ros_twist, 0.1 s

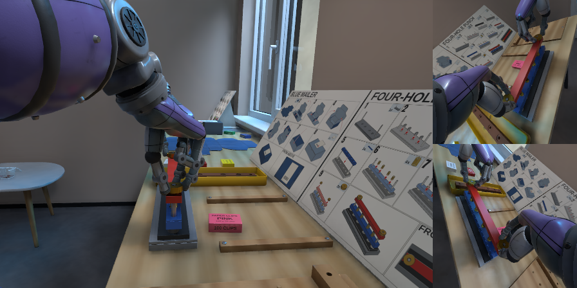R 458 -114 106, 0 2 -100, 80 60 1, 18, tips 11 30 124, 25 61 125, 7 65 125, -10 43 55. L 464 115 106, 1 -1 -100, -77 64 -1, 15, tips 25 -32 123, 25 -64 125, 5 -59 124, -10 -43 55. Base. Camera 448 -521 247, 18 97 -19, 98 -18 4

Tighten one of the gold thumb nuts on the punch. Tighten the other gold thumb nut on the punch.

right_twist: {linear: {x: 0.000, y: 0.000, z: 0.000}, angular: {x: 0.00, y: 0.00, z: 0.00}}
right_gripper: {position: 0.002}
right_thumb: {thumb_x: 0.000, thumb_y: 0.000, thumb_z: 0.000}
right_index: {index_x: 0.000, index_y: 0.000, index_z: 0.000}
right_middle: {middle_x: 0.000, middle_y: 0.000, middle_z: 0.000}
right_ring: {ring_x: 0.000, ring_y: 0.000, ring_z: 0.000}
left_twist: {linear: {x: 0.000, y: 0.000, z: 0.000}, angular: {x: 0.00, y: 0.00, z: 0.00}}
left_gripper: {position: 0.000}
left_thumb: {thumb_x: 0.000, thumb_y: 0.000, thumb_z: 0.000}
left_index: {index_x: 0.000, index_y: 0.000, index_z: 0.000}
left_middle: {middle_x: 0.000, middle_y: 0.000, middle_z: 0.000}
left_ring: {ring_x: 0.000, ring_y: 0.000, ring_z: 0.000}
cmd_vel: {linear: {x: 0.000, y: 0.000}, angular: {z: 0.00}}
